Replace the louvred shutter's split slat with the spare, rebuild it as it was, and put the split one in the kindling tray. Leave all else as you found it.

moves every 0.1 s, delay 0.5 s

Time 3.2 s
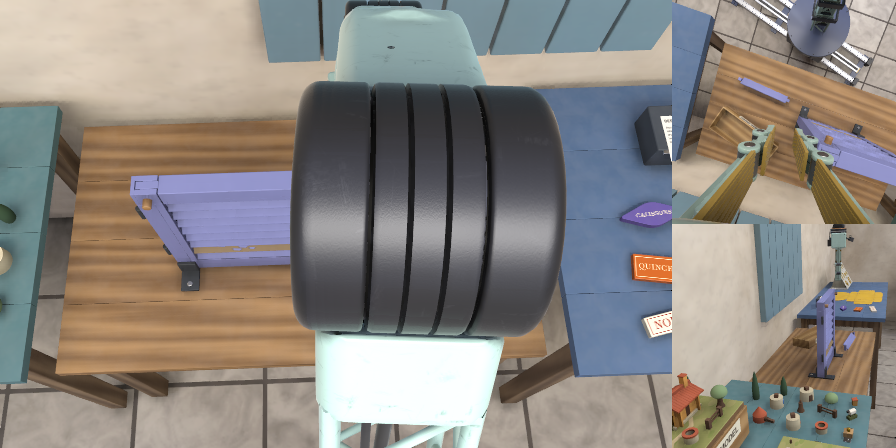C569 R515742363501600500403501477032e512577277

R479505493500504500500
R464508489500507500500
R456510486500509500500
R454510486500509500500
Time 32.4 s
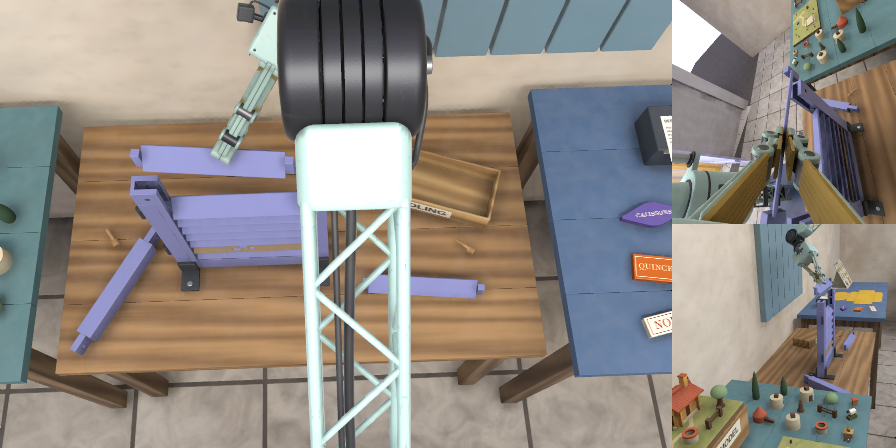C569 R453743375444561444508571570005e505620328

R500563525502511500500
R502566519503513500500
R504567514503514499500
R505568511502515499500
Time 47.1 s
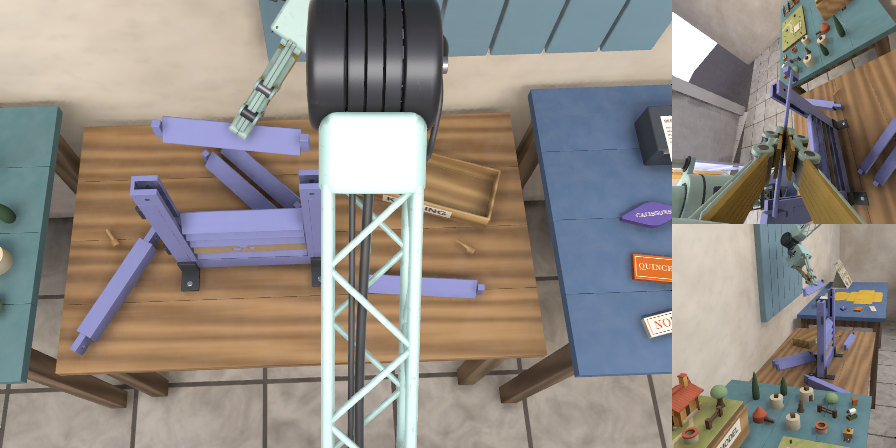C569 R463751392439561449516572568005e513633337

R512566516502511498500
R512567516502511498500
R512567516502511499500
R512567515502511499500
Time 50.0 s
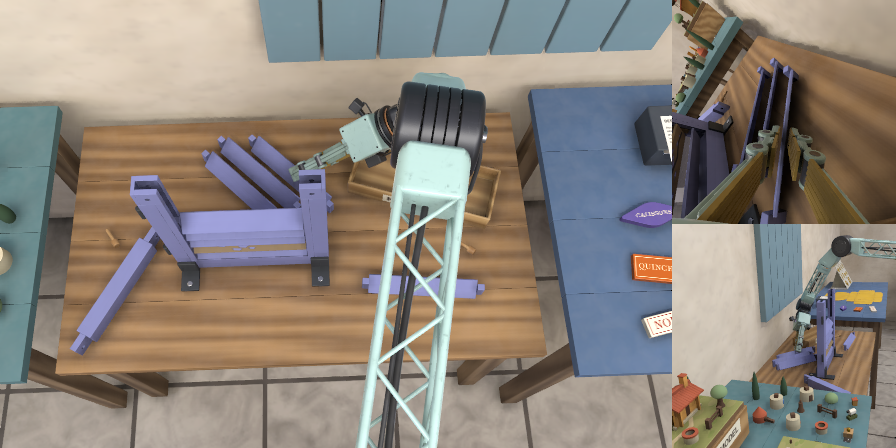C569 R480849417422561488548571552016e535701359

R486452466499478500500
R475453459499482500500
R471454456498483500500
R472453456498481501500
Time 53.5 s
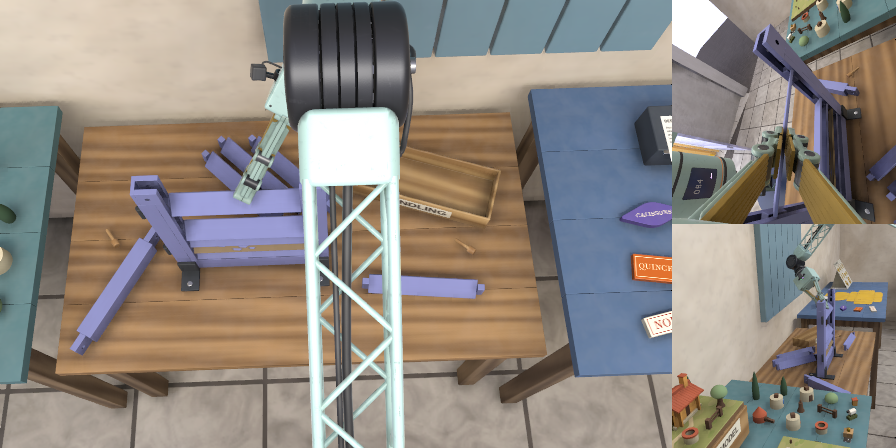C569 R460766370453563438497570572005e503632337

R507481485507500501500
R512498475513500501500
R516510466519500501500
R518515462523500500500
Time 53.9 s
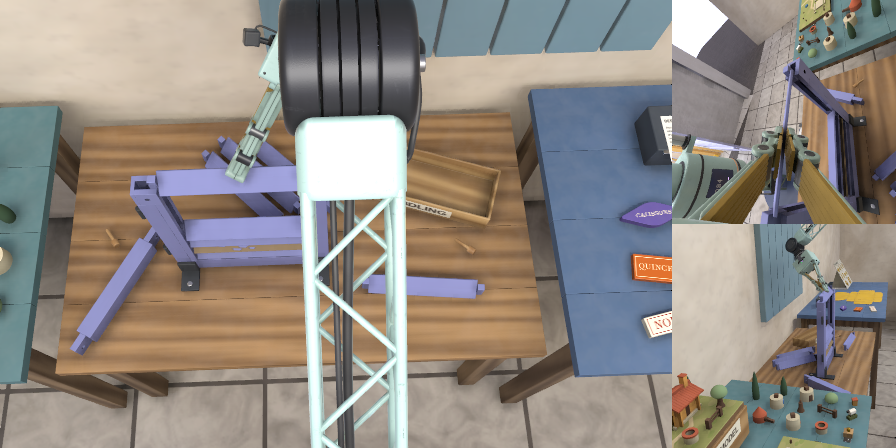C569 R460744370454563438497569572005e504620328

R520520458523500499500
R524527455520499498500
R525536455513499498500
R525544458503499498500
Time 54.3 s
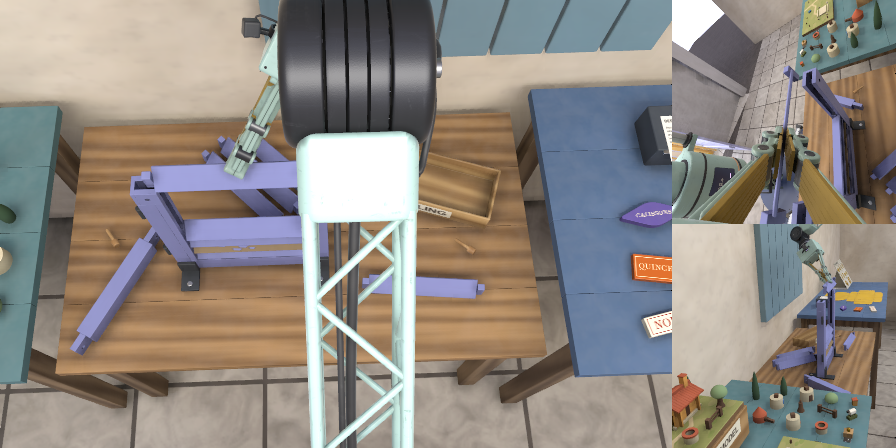C569 R463741363452569446496560580005e507605315

R524551465496499497500
R522557473494498497500
R521560481496498498500
R520563489500499498500
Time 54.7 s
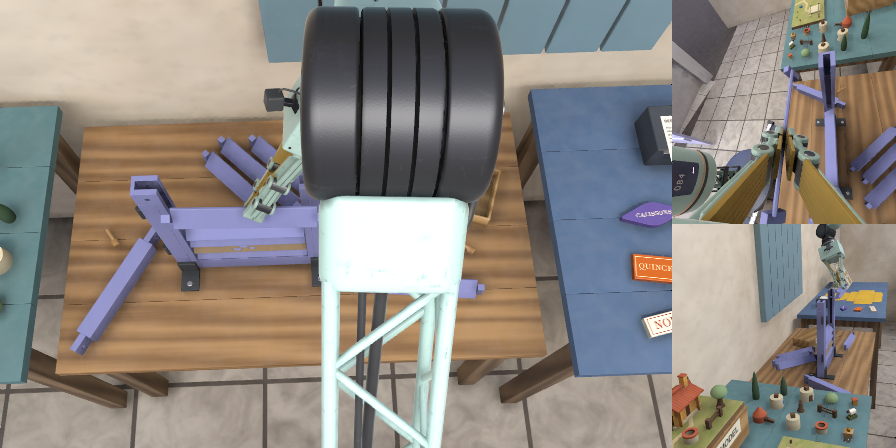C569 R472751345449580469495534594005e513590298

R519565493503500498500
R519564494504500498500
R519564495505500498500
R519565496505500498500
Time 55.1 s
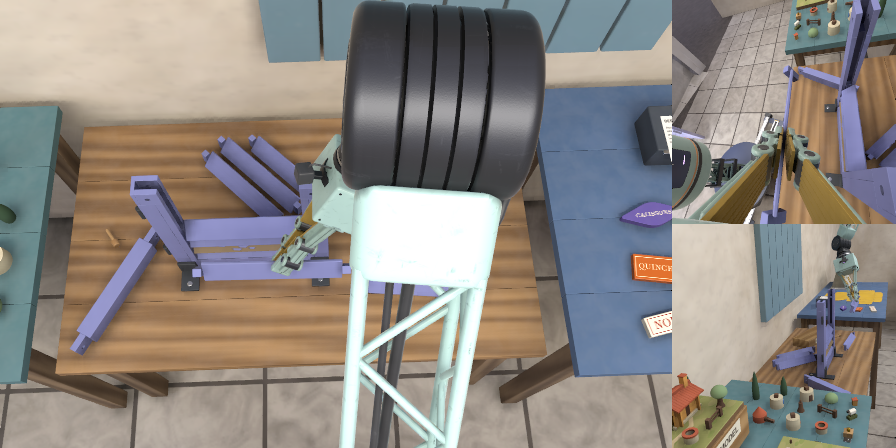C569 R482775331450580466495537593005e520601310

R519564496505501498500
R519563496506501498500
R517560496
R513553496505500497500
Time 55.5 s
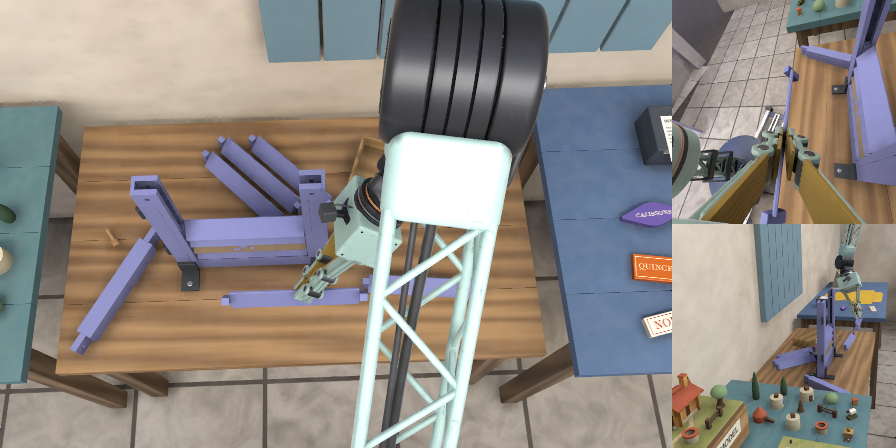C569 R490802328450580468494534594005e528620327

R508544498
R504536499
R501528500
R500519500
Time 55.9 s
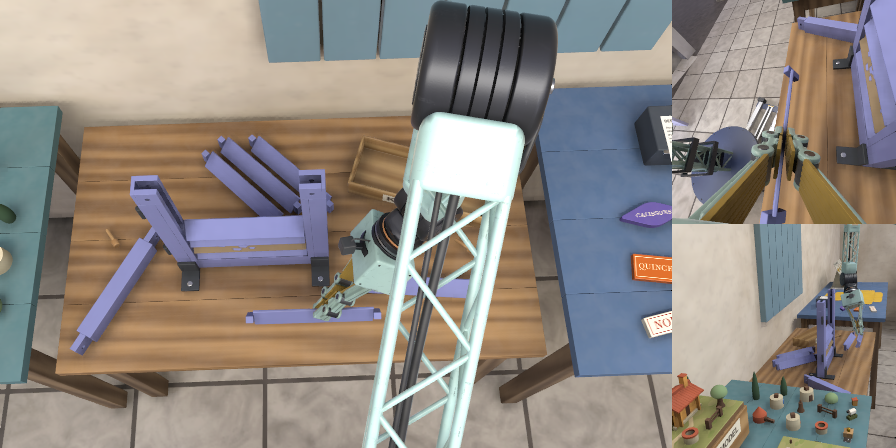C569 R498829326449582472494529596005e538642340

R500510501
hold
hold
hold
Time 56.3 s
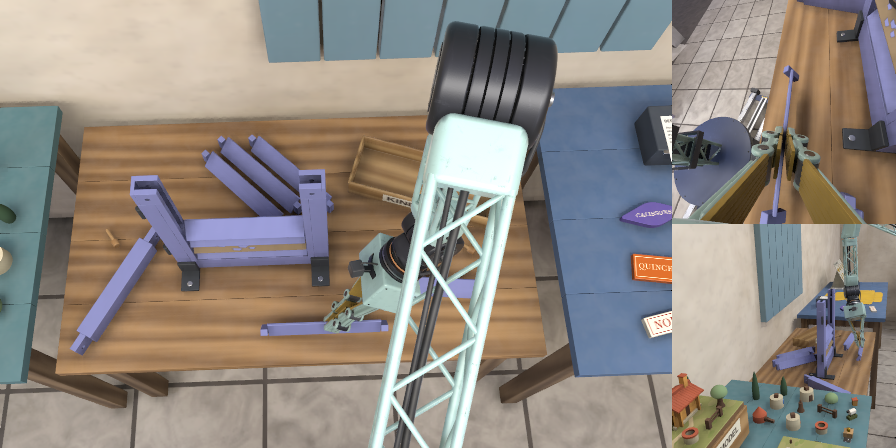C569 R500844326451583474495527596005e541656346

hold
R500500500500500500514
hold
hold
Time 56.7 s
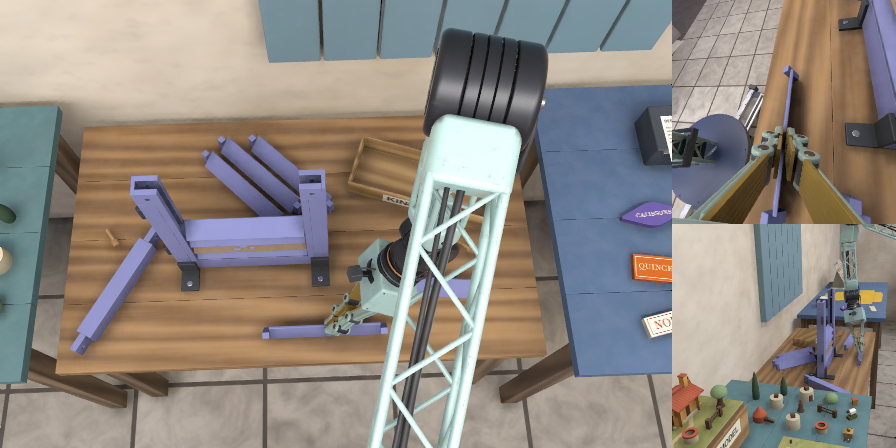C569 R500847326452584475495526596005e541658347

hold
R500500502500500501517
R500500507
R500500509500500500500
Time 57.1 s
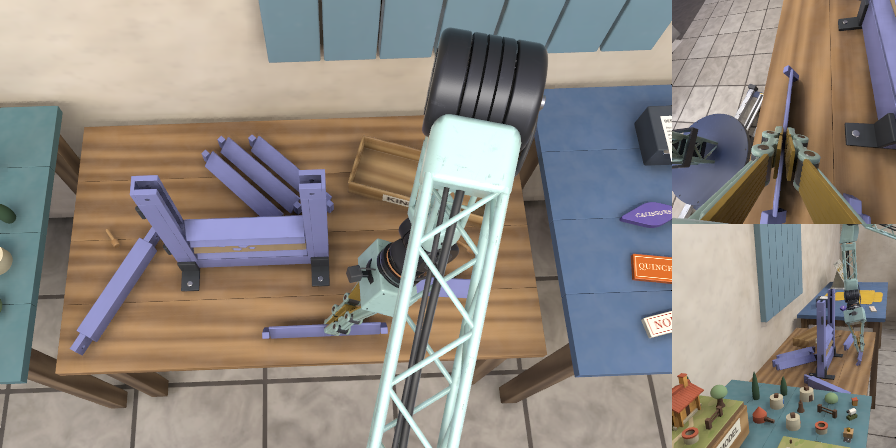C569 R500847326452584475495526596014e541658347

R500500506
R500500502
hold
hold
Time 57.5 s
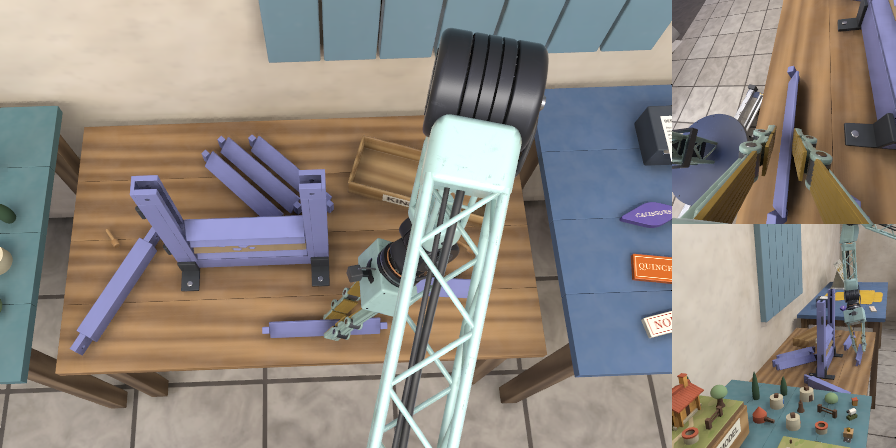C569 R500847328451583475495526596037e541659347

R505491502
R510480505
R514466508
R514457510
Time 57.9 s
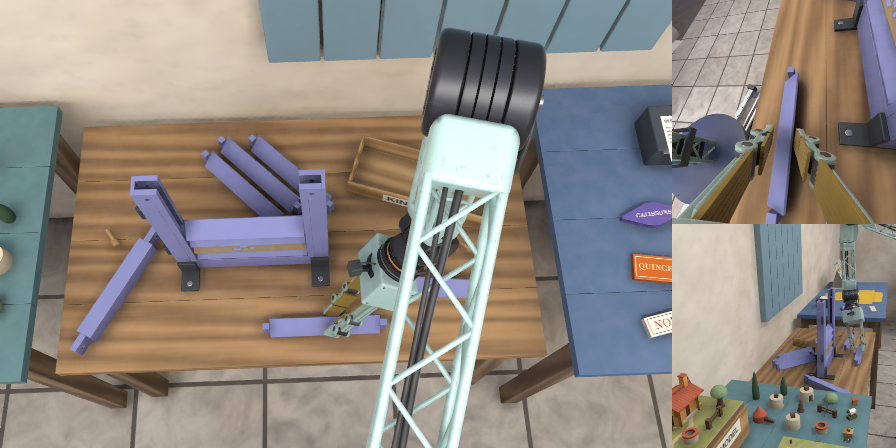C569 R500847328451584475495526596037e540659347

R509447510499500500500
R503440509498500500483
R498436509
R497435509
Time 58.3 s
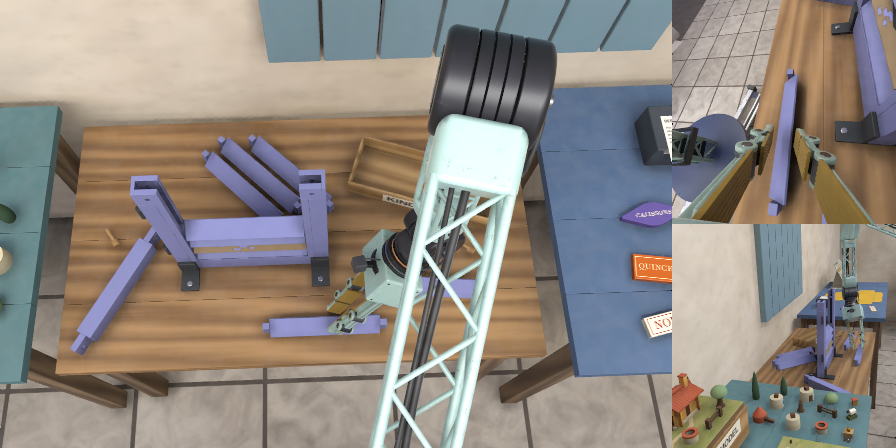C569 R504838331451584476495525597037e543651343

R497434510497499501500
R497434510
R497434510
R496433509
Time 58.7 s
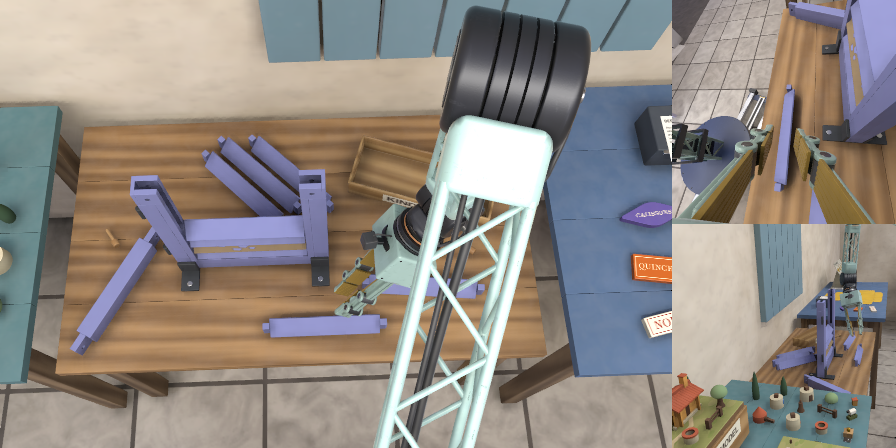C569 R505813335452584476496526597027e541630331

R496433510497499502500
R496434511496499502500
R491436513495500501500
R483439516493500501500
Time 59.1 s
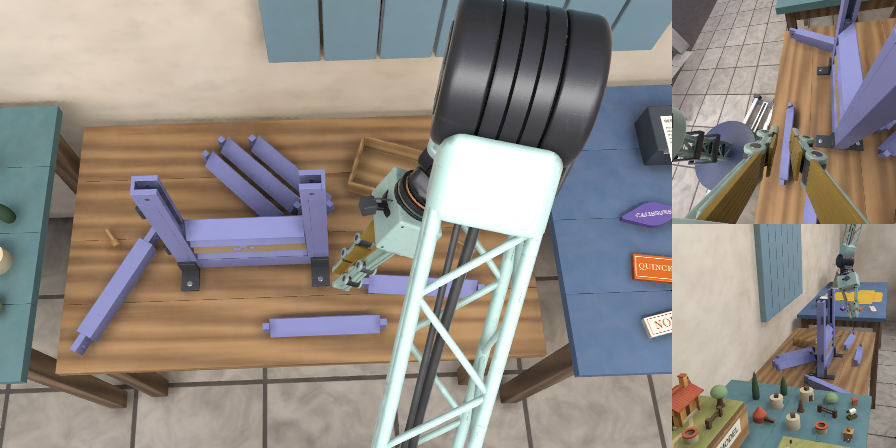C569 R504789338452584474496527596020e535609316

R470449522488500501500
R458461528484499501500
R448477532480499501500
R444490533479500502500
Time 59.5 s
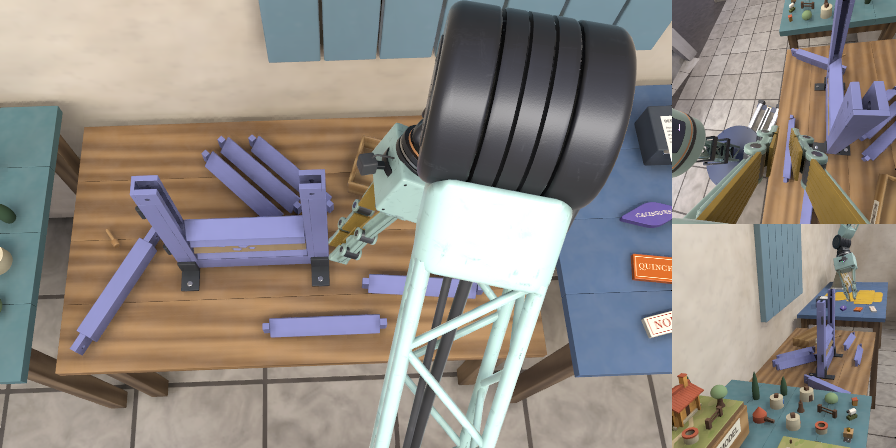C569 R502762343453584472496529595020e530594301

R449509532480501502500
R456523530483501503500
R468540527487501503500
R481554523491502503500
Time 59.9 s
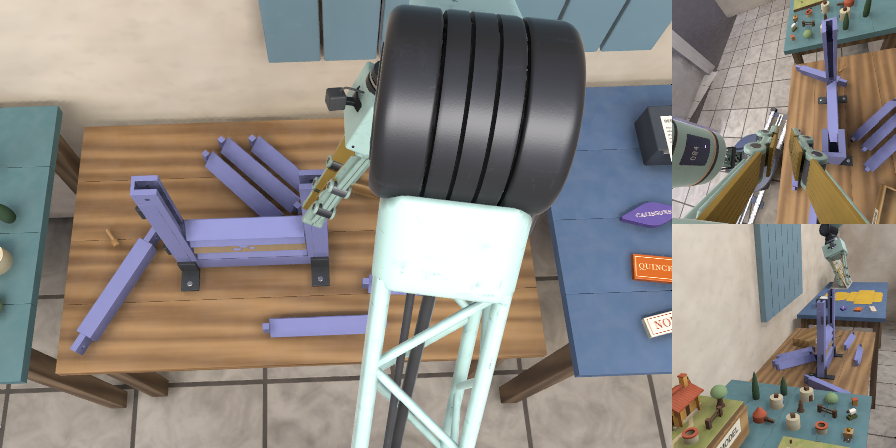C569 R484744355455577454497550587020e519596305

R493564518495502503500
R500567516498502502500
R503567514
R503566513500502501500
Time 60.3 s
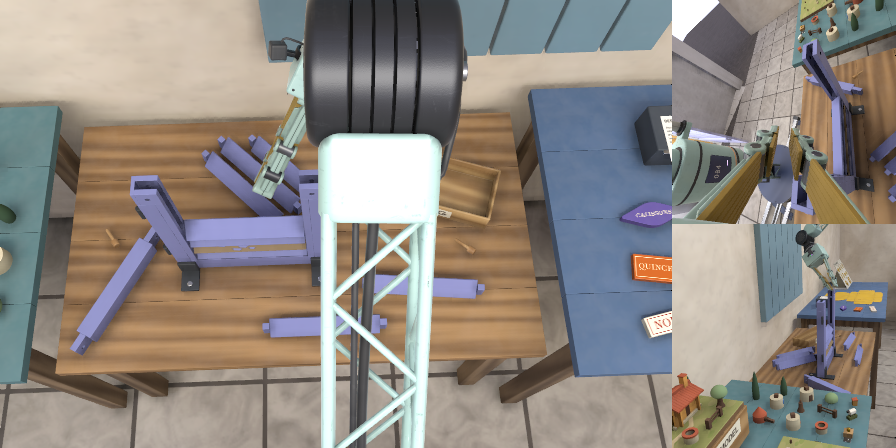C569 R469752365456567440497566575020e508618327

R502559511
R501551509
R496538503502501500500
R490529497
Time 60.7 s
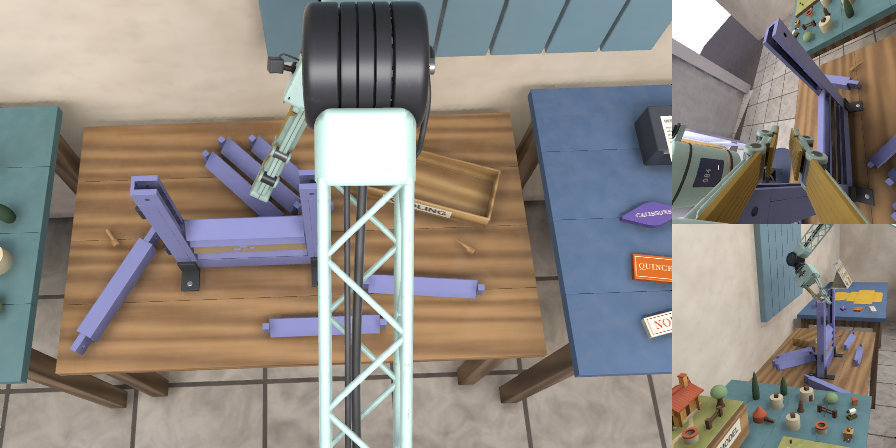C569 R468781373454561436496571570020e508643343

R485521492
R482515489
R484511489
R486509490
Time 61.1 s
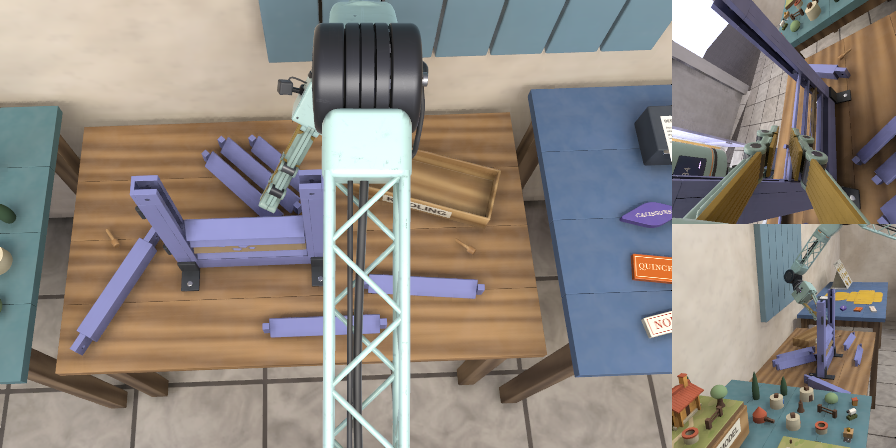C569 R468798376453560435496572569020e509660351

R492505493
R496503497500500500480
hold
R500500501
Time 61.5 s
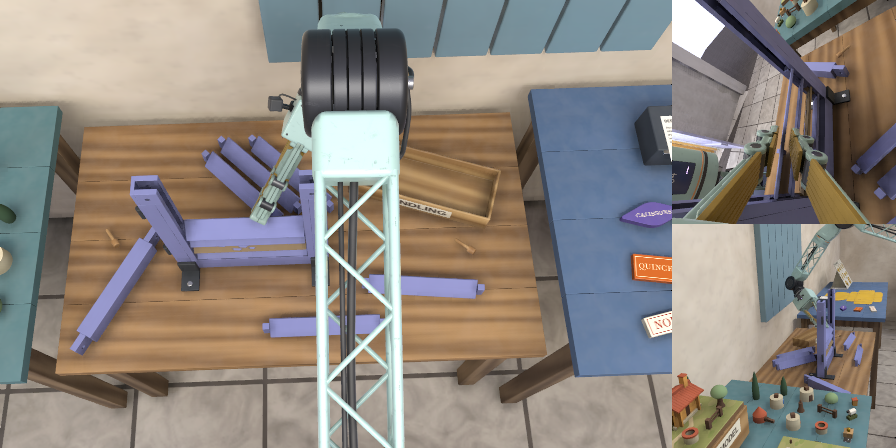C569 R462805372453561436496571570020e504662352

hold
hold
hold
R500489500
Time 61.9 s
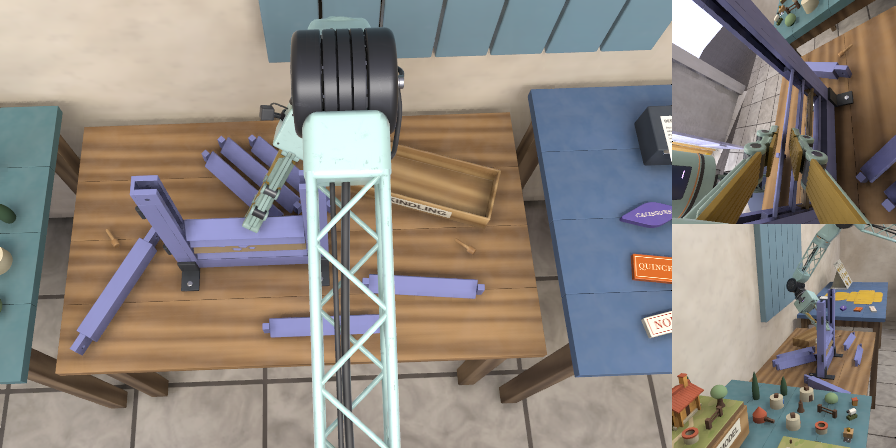C569 R460807370453561436496571570006e503662352

R500476500
R500460500
R500450500
R500444500
R500442500
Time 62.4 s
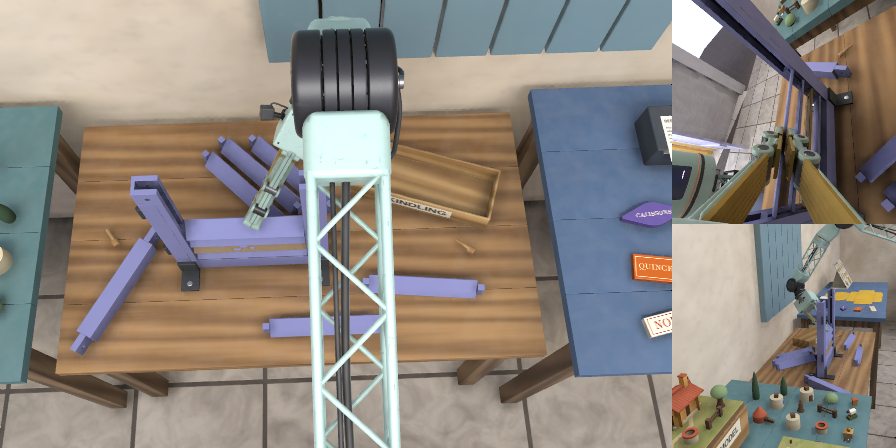C569 R460806370453561436496571570005e503661351

R500443500
R500443500
R500444500
R500444500
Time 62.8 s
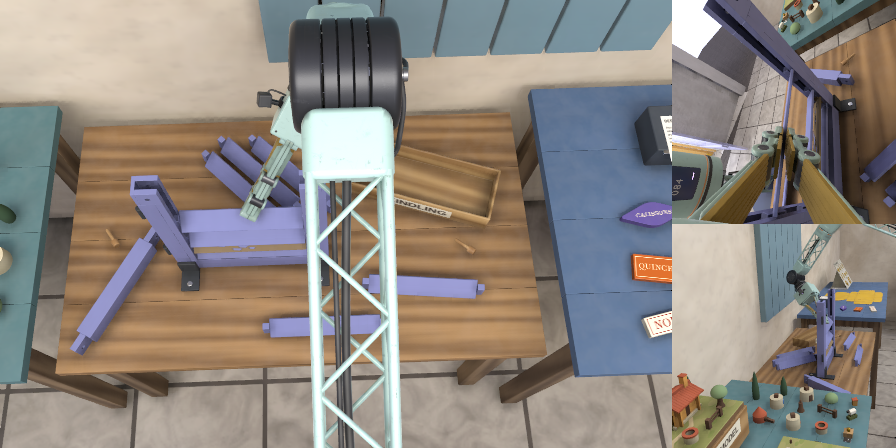C569 R460787370453562437497570571005e503646344

R500445500
R500447501
R497457505500500501500
R494470510503500501500
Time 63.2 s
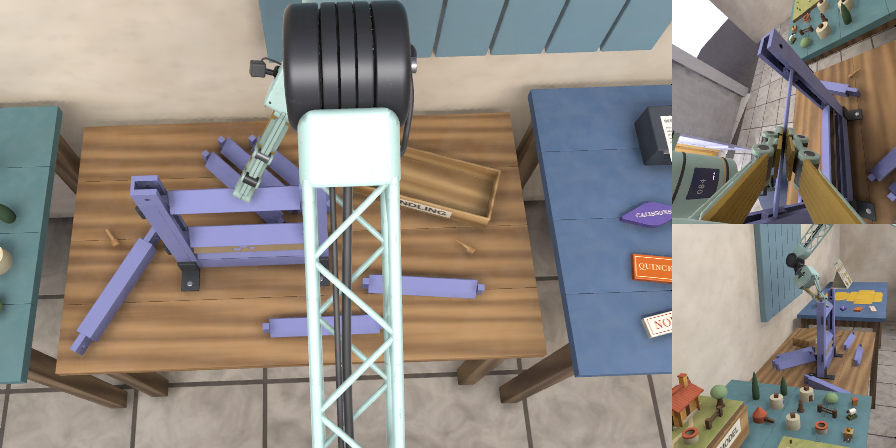C569 R460766370453562437497570572005e503631336

R487490518508499501500
R480510526515499501500
R473529530522500501500
R470542529528501502500
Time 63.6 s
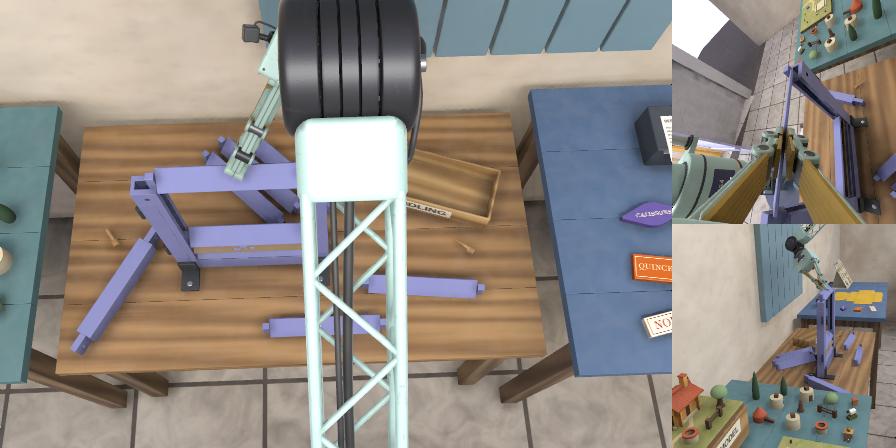C569 R459742371453563438497569572005e504620328

R470552523529502502500
R473558518525502500500
R473562512516502499500
R474563508508502499500
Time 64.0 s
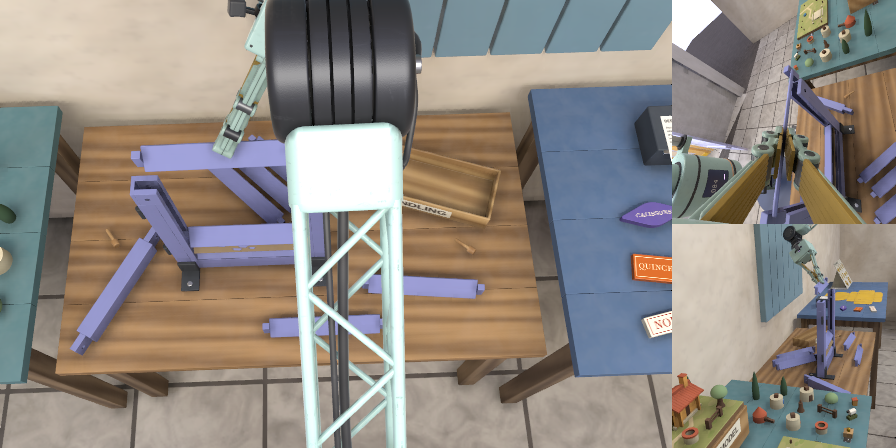C569 R453742379454570446495559581005e499618326

R474564505
R475564505
R474564505
R474565505
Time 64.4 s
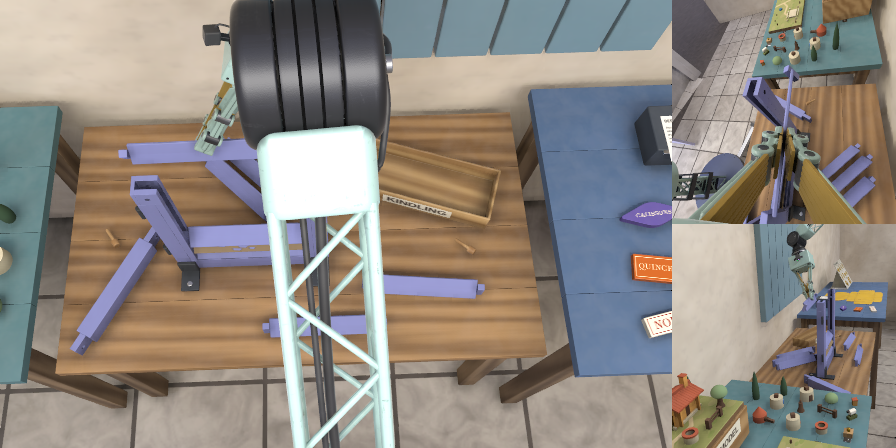C569 R441764387451582470493530595005e493618325

R474565505
R474565505
R474565504
R475563504
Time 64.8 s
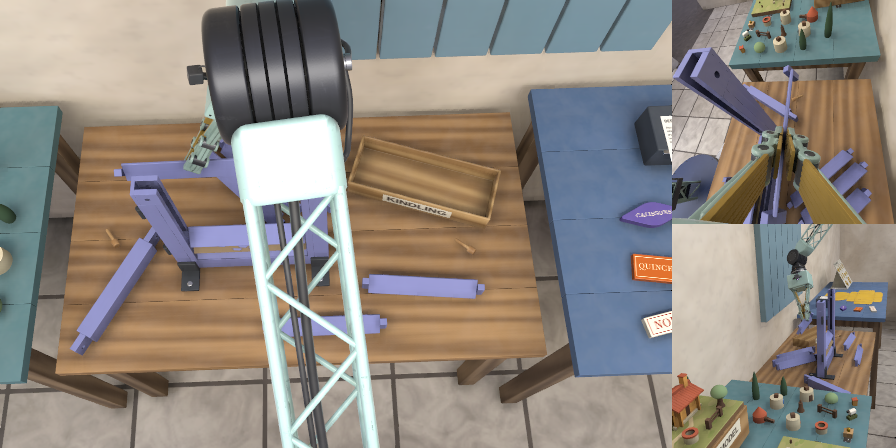C569 R429793390452583473494528596005e485634336

R479557504
R484551503
R492543501
R496535500
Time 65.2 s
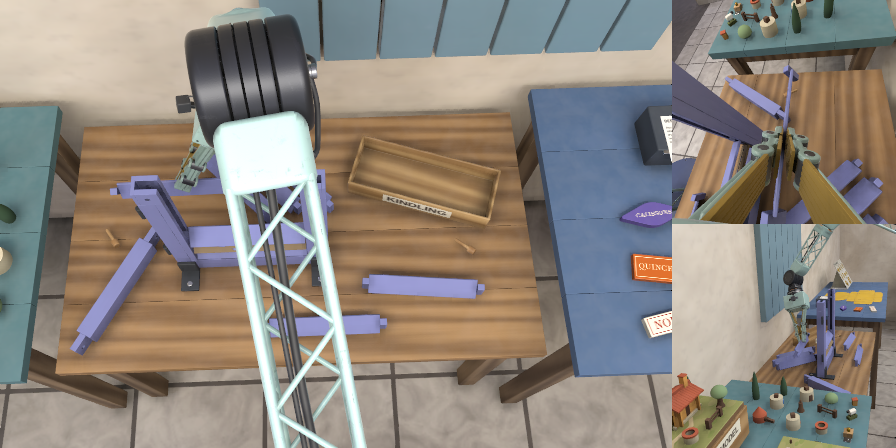C569 R420816391452583473494528596005e476655345

R499525500
R500516500
R500507500
R500503500
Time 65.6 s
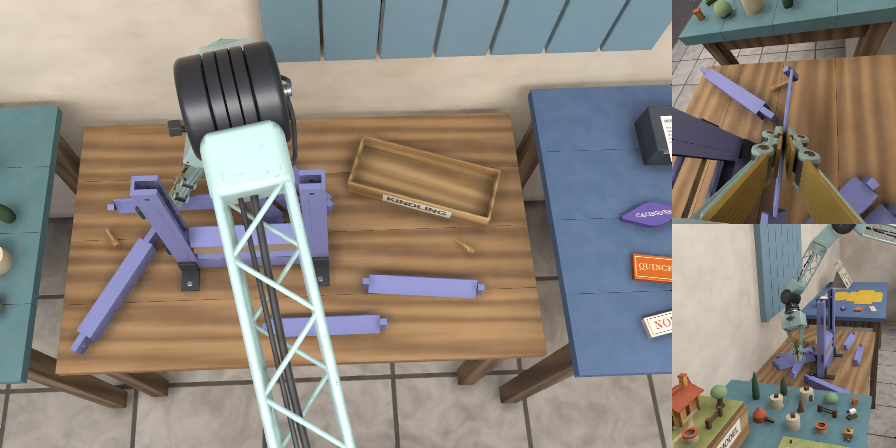C569 R412838393452583473494528596005e470673350

hold
hold
R500500499500500500514
hold
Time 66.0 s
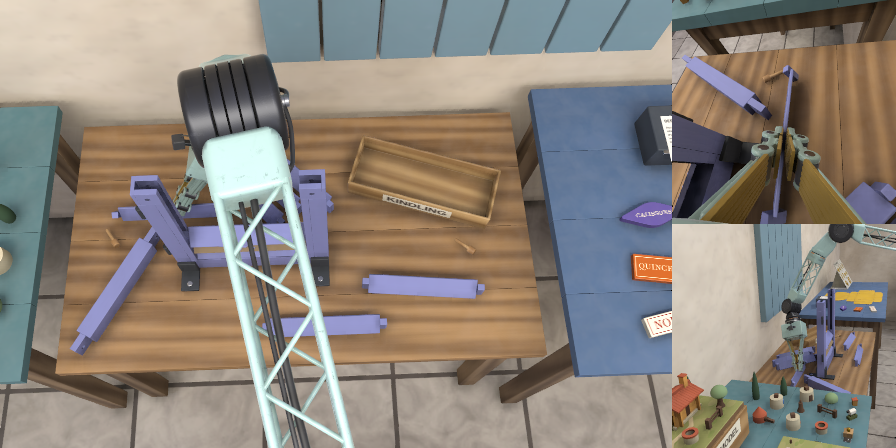C569 R412847393451583475495526596005e470678352

hold
hold
hold
hold
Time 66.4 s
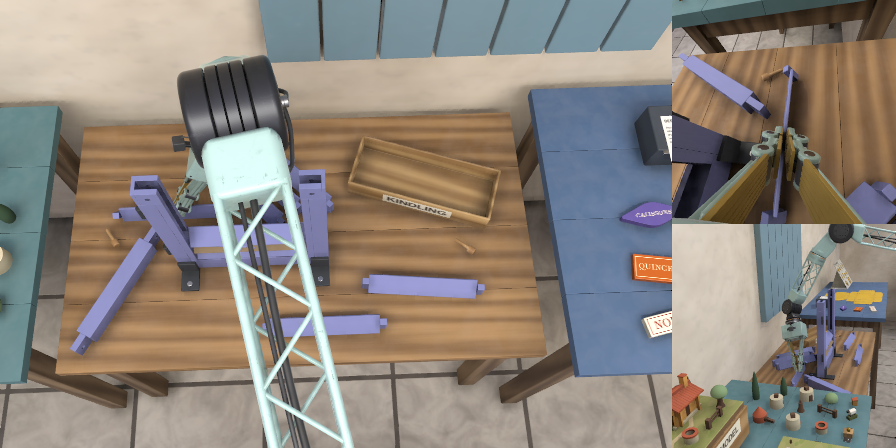C569 R412847393451584475495526596005e469678351

R500500503500500500517
R500500508
R500500509
R500500506
R500500502
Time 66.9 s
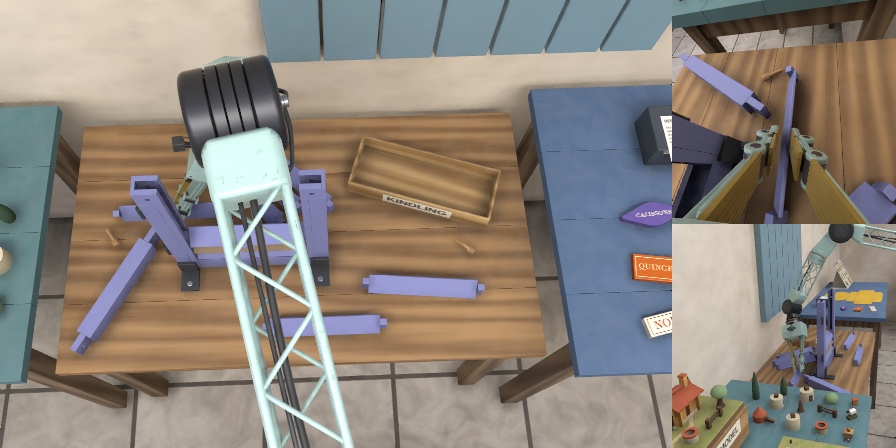C569 R412847393451584475495526596020e469678351

hold
hold
R505489503
R511478505
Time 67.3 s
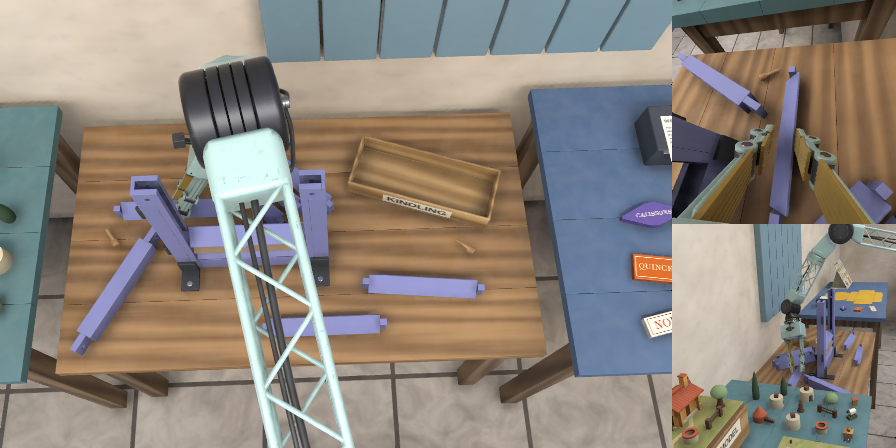C569 R412847395451584475495526596037e470680352

R520465507499500500500
R528460505498500500483
R539457499495500500500
R549458490492499500500
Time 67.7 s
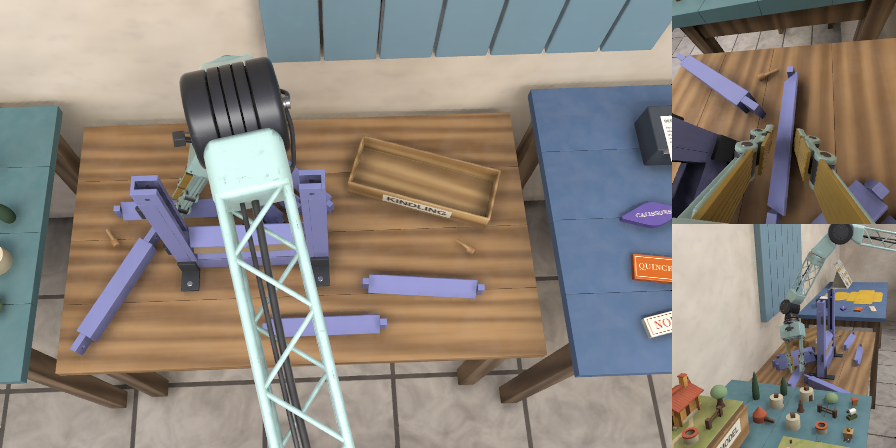C569 R413845396451584475495526596037e470679352

R556466480490499499500
R559470473488499499500
R559475469483499499500
R559478470478498499500
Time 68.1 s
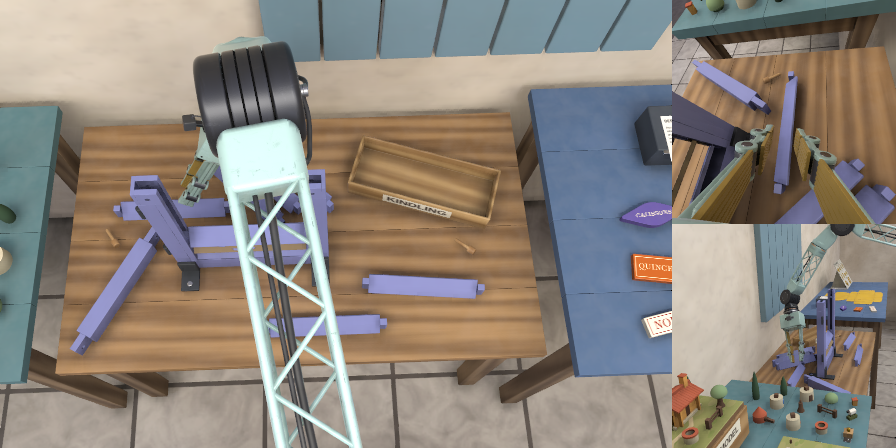C569 R426829397451583473496529596023e479666350

R554481474476498499500
R546485477476498499500
R531493478480498499500
R514500479485498500500
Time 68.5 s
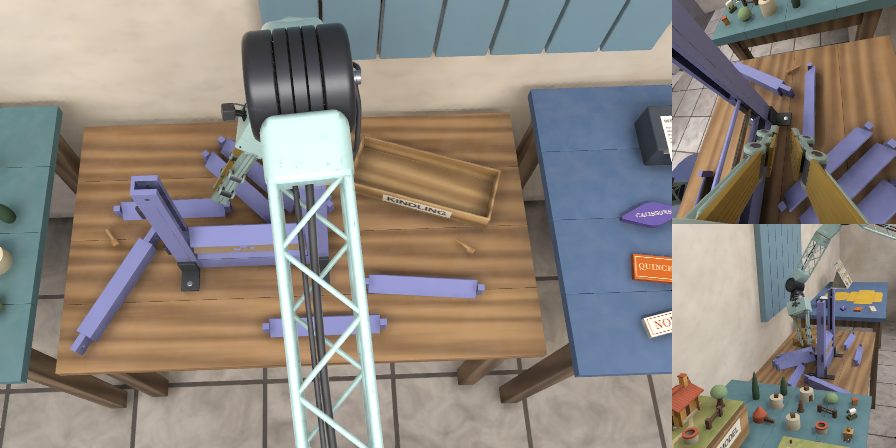C569 R446818388451579463497541591020e495657349

R497506480491498500500
R487511485
R483512487
R486510490
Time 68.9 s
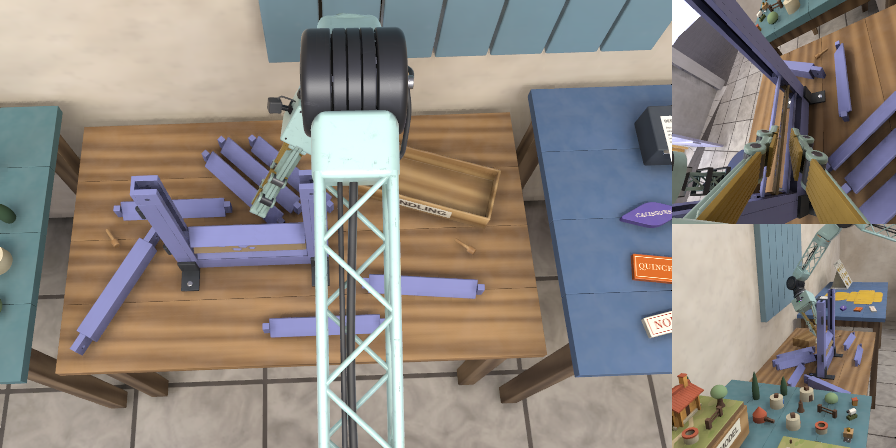C569 R465811378452566443498564576020e507664352

R492506495
R497502498499500500480
hold
R500500500
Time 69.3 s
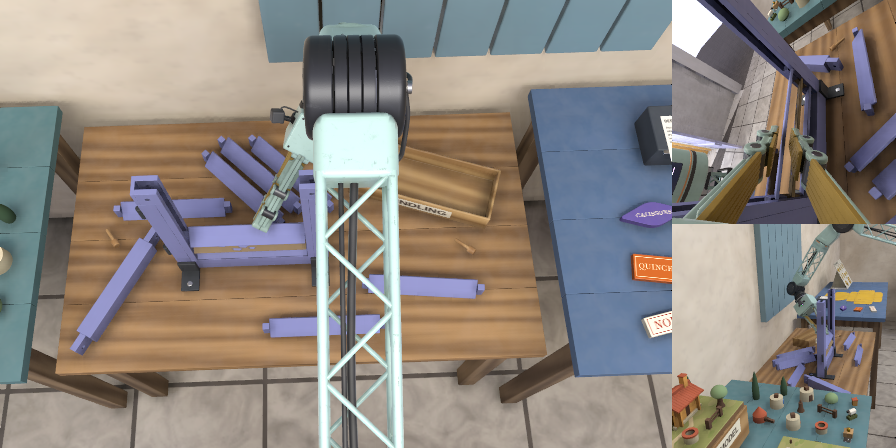C569 R461815371453562437496570571020e504668354

hold
hold
hold
hold
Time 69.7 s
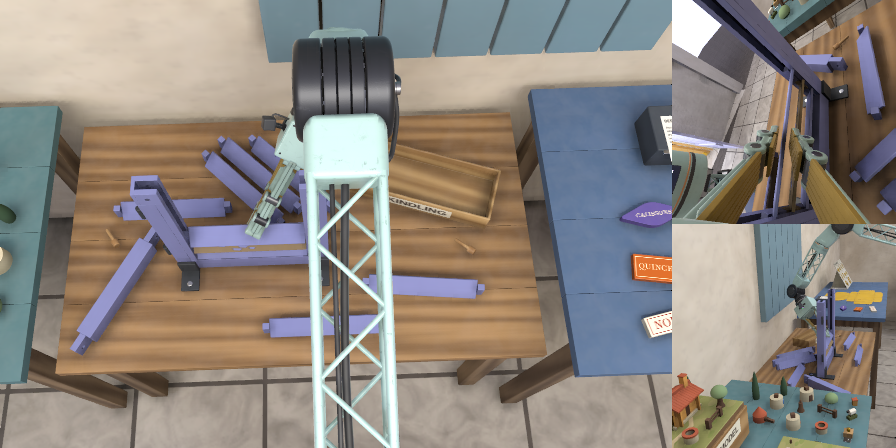C569 R460816370453561436496571570006e503669354

hold
R500488500
R500475500
R500459500
R500449500
R500443500
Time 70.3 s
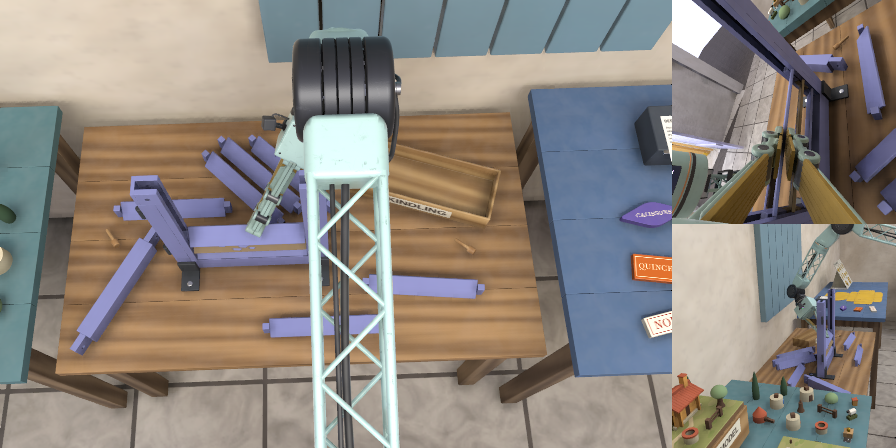C569 R460816370453561436496571570005e503669354

R500442500
R500442500
R500442500
R500442500
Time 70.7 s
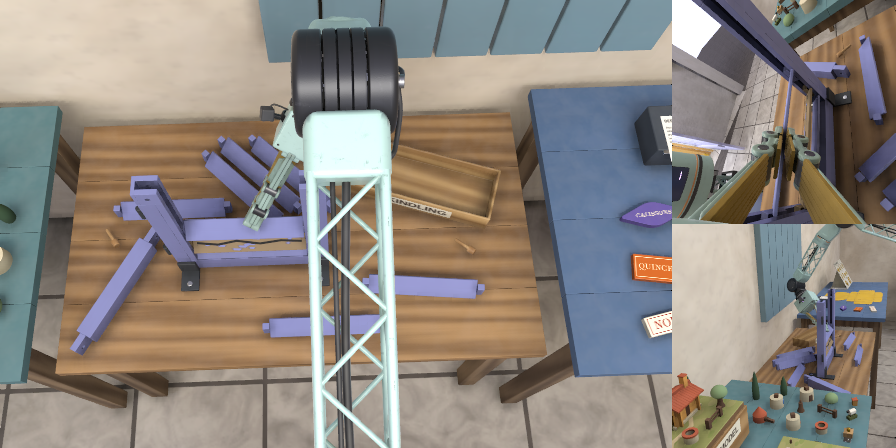C569 R460799370453562437497570571005e503657349

R500442500
R500442500
R500443500
R500447500
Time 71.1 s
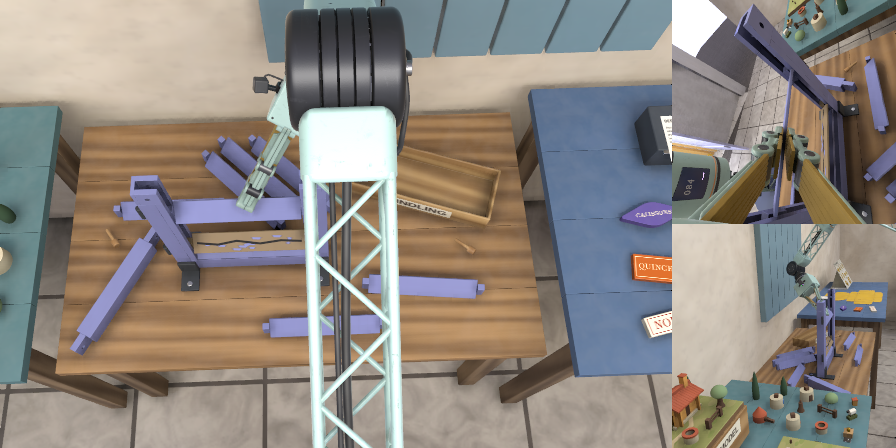C569 R460778370453563438497570572005e503640341

R499453501499500501500
R494468506501502501500
R488486513504506501500
R479509521509510500500
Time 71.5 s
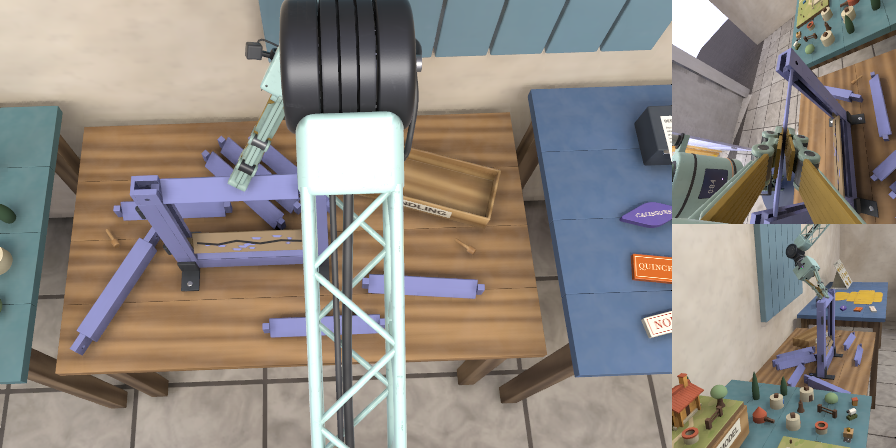C569 R460754370453563438497570572005e503626332

R472526527513514500500
R469542529517517499500
R470552529518518497500
R472558527518517497500
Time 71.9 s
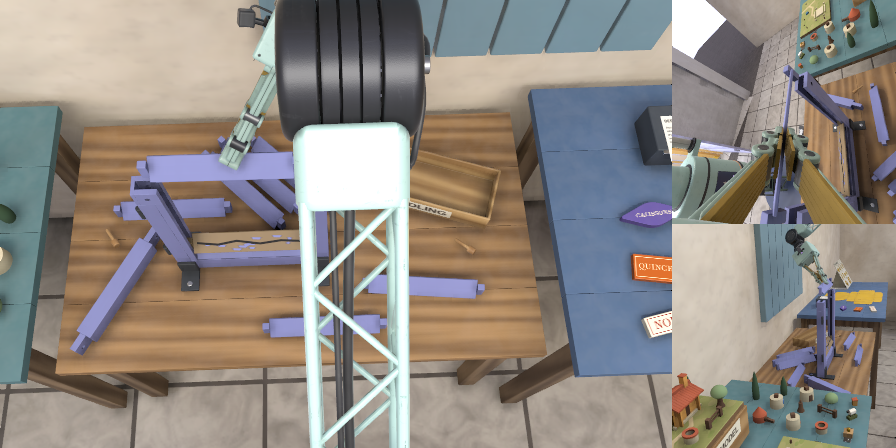C569 R456741373450565442501567575005e503618326

R473560525516514496500
R473560525512511496500
R471558526509509496500
R469558526507507497500
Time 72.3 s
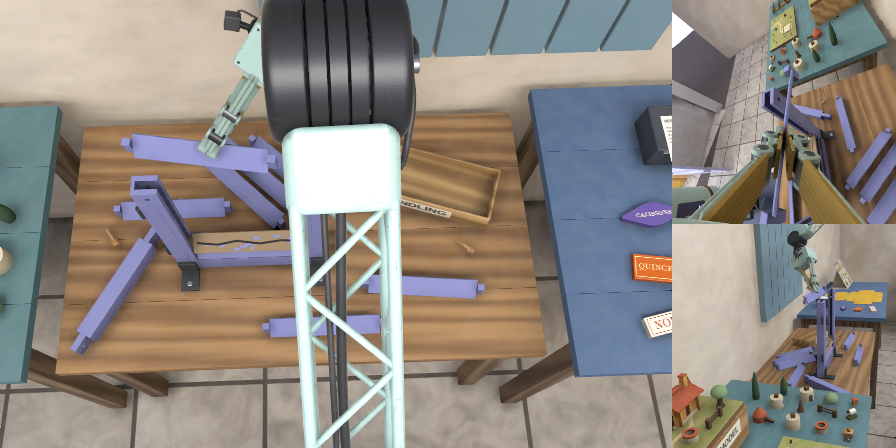C569 R445755383443573463515554583005e500617325

R468558525507506498500
R468558526507505498500
R468558526506505498500
R467558526506506499500
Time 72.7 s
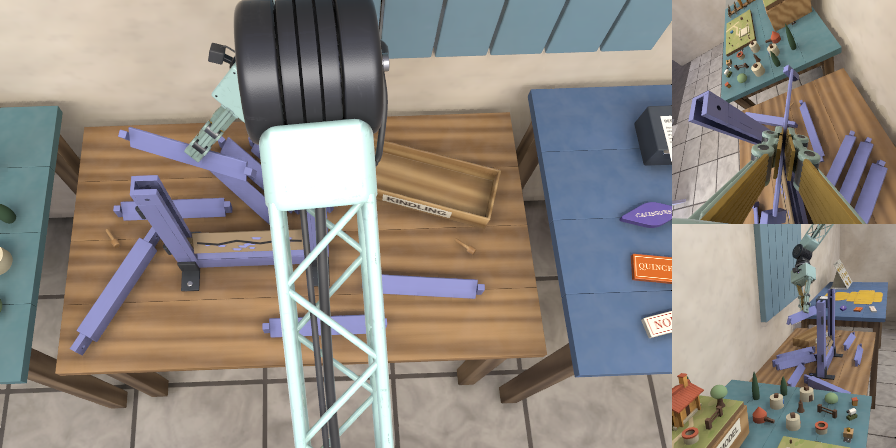C569 R432782395442580483530540586005e493624330

R467559526506506499500
R468558526507506499500
R469557526507505499500
R473553521506505499500
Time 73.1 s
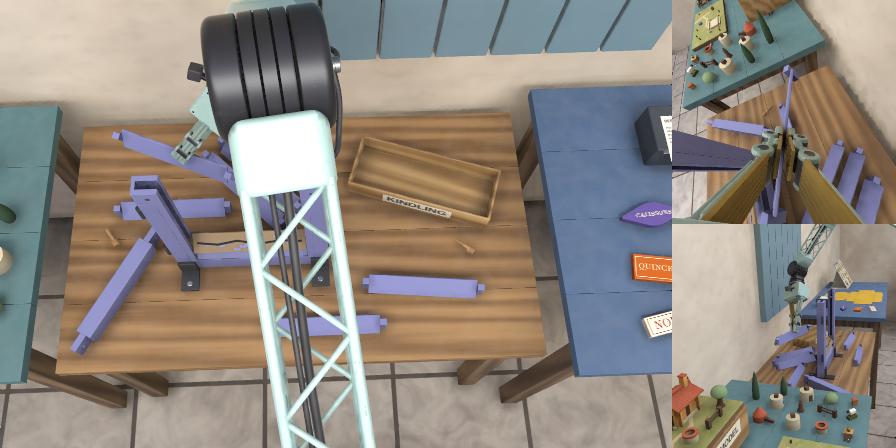C569 R419806405444582490536535587005e483642339

R480548516505504499500
R488540509
R495534505
R499525501502502501500
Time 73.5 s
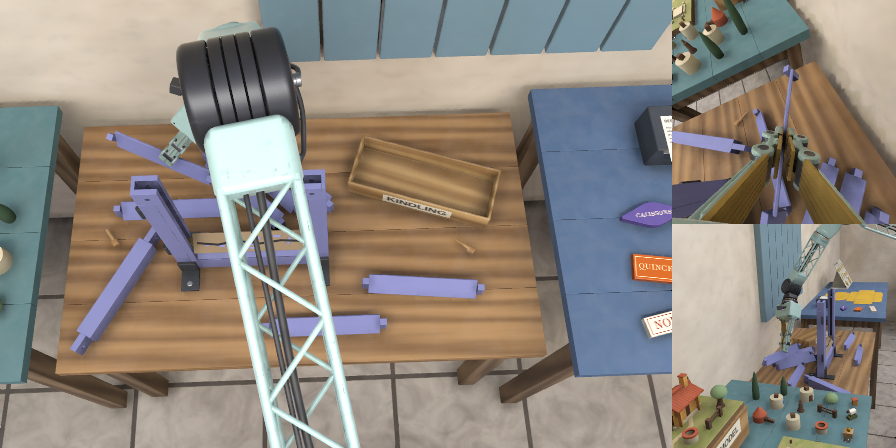C569 R407826414445583497540530586005e472662347

R500516501
R501508500
hold
hold
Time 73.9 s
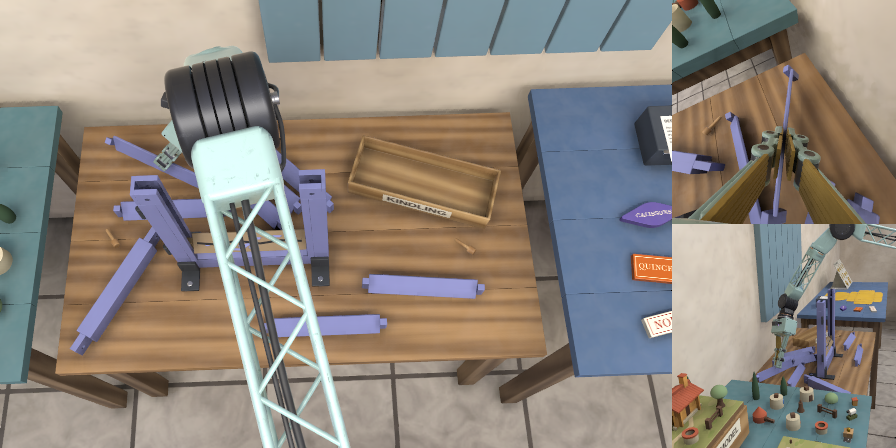C569 R402843418446584501543527586005e467677350

hold
R500500500500500500514
R500500500
hold
